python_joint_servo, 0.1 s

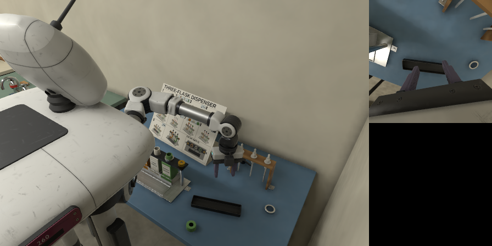R joints -35 105 89 118 74 84 55, 617 -185 131, -3 0 -100, 67 -75 -2, 58. Torso joints 627. Base. Camera -49 -482 852, 67 49 -56, 59 -81 -1
arm.servo_j([-0.602, 1.835, 1.546, 2.064, 1.299, 1.473, 0.964])
arm.gripper.move(0.058)
torso.move(0.627)
base.move(0.000, 0.000, 0.000)

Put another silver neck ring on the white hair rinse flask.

arm.servo_j([-0.437, 1.816, 1.606, 1.954, 1.347, 1.445, 0.914])
